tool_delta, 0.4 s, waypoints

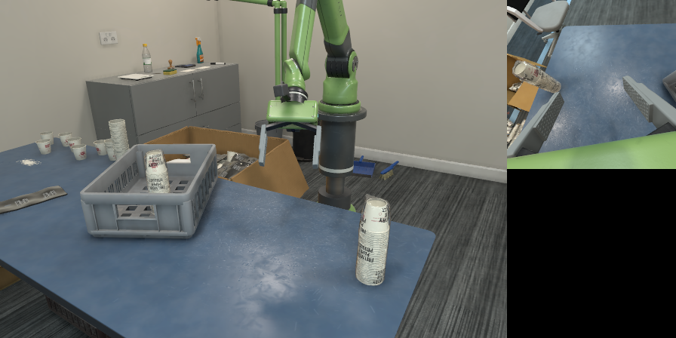R 65 296 770, -14 71 -69, -98 0 20, 104. Camera 491, -1 38 93, 100 3 0

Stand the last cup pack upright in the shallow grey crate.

R540342548524502477500
